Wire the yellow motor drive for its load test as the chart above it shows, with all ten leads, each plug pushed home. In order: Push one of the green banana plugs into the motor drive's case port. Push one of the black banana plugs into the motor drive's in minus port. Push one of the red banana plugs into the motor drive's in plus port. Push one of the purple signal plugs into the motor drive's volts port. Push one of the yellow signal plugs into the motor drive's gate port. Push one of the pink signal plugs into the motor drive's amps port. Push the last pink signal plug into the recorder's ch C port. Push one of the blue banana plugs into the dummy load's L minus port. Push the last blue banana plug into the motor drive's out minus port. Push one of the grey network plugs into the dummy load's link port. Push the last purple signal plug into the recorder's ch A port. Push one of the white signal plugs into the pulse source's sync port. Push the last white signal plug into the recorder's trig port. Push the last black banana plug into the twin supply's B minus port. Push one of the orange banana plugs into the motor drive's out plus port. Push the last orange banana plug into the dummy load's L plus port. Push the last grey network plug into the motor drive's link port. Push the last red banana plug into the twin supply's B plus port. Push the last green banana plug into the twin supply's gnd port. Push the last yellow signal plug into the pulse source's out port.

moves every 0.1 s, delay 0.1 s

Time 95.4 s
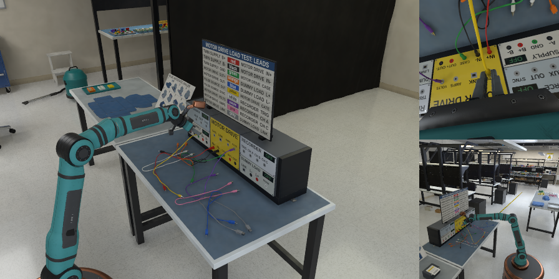C527 R480721696561570538447500585011

R536521519
R529513516
R523507513
R518503510
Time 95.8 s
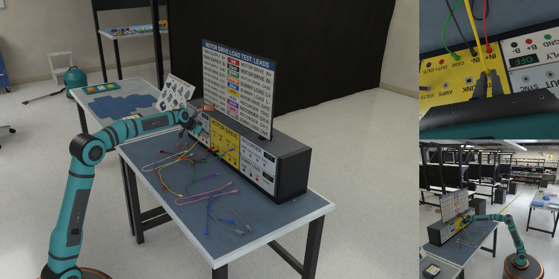C527 R493729704561570538447500585011

R515500508
R513499506
R511499506
R508498503
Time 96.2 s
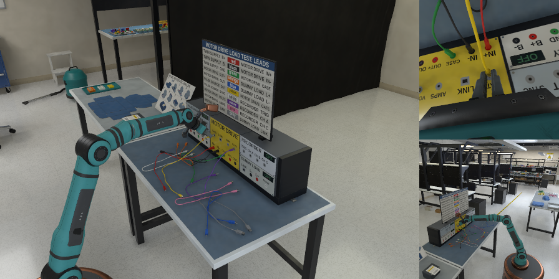C527 R497730706561570538447500585011

hold
hold
hold
R505499504
R508499506
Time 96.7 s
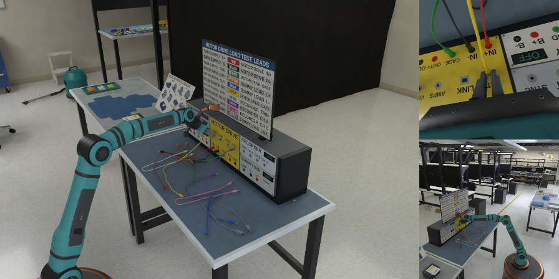C527 R498730707561570537448500585011

hold
hold
hold
hold
